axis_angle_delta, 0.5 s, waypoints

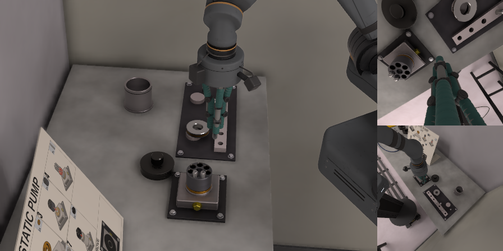R 372 289 982, 1 0 -100, 90 -44 1, 10. Camera -591 926 1880, 68 -40 -62, -49 -87 3

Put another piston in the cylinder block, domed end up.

position: -8.0 6.5 1.9; rotation: -0.02 0.00 1.00 9.9; gripper: 0.6
